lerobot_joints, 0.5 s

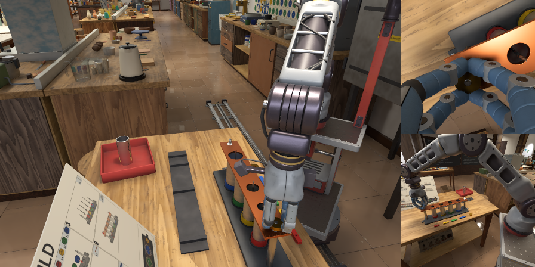R joints -10 46 71 0 64 168, 941 119 149, 0 0 -100, -93 -37 0, 0, tips 19 -6 146, 18 6 146, -18 6 146, -18 -5 146. Torso joints 445. Base. Camera 1343 218 572, -71 -51 -48, -57 82 -2
{"j1.pos": -9.9, "j2.pos": 45.7, "j3.pos": 70.8, "j4.pos": 0.3, "j5.pos": 63.6, "j6.pos": 167.8, "grip.pos": 0, "thumb_x.pos": 19.1, "thumb_y.pos": -5.9, "thumb_z.pos": 146.3, "index_x.pos": 18.4, "index_y.pos": 6.1, "index_z.pos": 146.3, "middle_x.pos": -18.4, "middle_y.pos": 5.8, "middle_z.pos": 145.6, "ring_x.pos": -18.4, "ring_y.pos": -5.1, "ring_z.pos": 145.8, "t1.pos": 445.1, "forward.pos": 0.0, "left.pos": 0.0, "turn_left.pos": 0.0}

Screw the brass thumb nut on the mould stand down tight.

{"j1.pos": -9.9, "j2.pos": 45.5, "j3.pos": 71.0, "j4.pos": 0.1, "j5.pos": 63.4, "j6.pos": 163.8, "grip.pos": 0, "thumb_x.pos": 18.1, "thumb_y.pos": -3.9, "thumb_z.pos": 144.3, "index_x.pos": 18.4, "index_y.pos": 2.1, "index_z.pos": 142.8, "middle_x.pos": -18.4, "middle_y.pos": 2.8, "middle_z.pos": 143.1, "ring_x.pos": -18.4, "ring_y.pos": -2.1, "ring_z.pos": 143.3, "t1.pos": 445.2, "forward.pos": -0.1, "left.pos": -0.1, "turn_left.pos": 0.0}
